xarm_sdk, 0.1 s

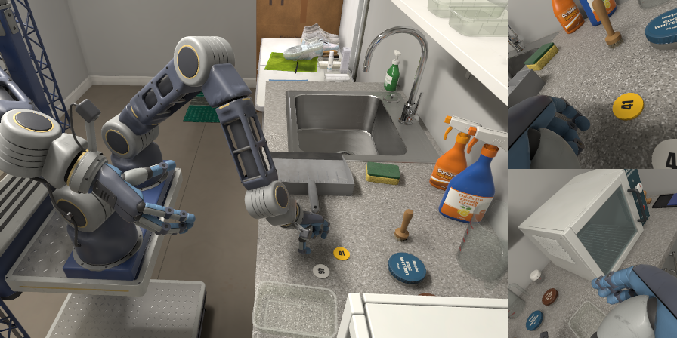R 450 -296 343, 79 52 -32, 41 -84 -37, 81, tips 13 -10 103, 18 89 104, 3 90 105, -11 90 102. L 708 -112 19, 23 -20 -95, -67 -74 0, 33, tips 13 -8 92, 13 -71 92, 5 -36 63, -8 -34 56. Camera 587 -703 702, -4 79 -61, 100 5 0
right.set_servo_cartesian([449.8, -296.2, 343.3, -131.0, -60.9, -19.3])
right.set_gripper_position(850)
right.move_thumb(12.5, -10.3, 103.3)
right.move_index(17.8, 89.0, 104.3)
right.move_middle(3.3, 89.6, 105.3)
right.move_ring(-10.6, 89.9, 102.2)
left.set_servo_cartesian([708.3, -112.1, 18.6, -180.0, -17.8, -42.2])
left.set_gripper_position(344)
left.move_thumb(12.9, -8.2, 91.8)
left.move_index(13.0, -70.7, 92.5)
left.move_middle(5.1, -36.2, 62.6)
left.move_ring(-8.3, -33.7, 55.8)

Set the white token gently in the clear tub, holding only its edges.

right.set_servo_cartesian([449.7, -296.1, 343.4, -131.1, -60.9, -19.2])
left.set_servo_cartesian([709.7, -125.6, 19.5, -180.0, -17.8, -47.7])
left.set_gripper_position(346)
left.move_thumb(12.8, -7.6, 92.2)
left.move_index(13.1, -70.7, 92.4)
left.move_middle(5.1, -36.2, 62.7)
left.move_ring(-8.3, -33.7, 55.9)
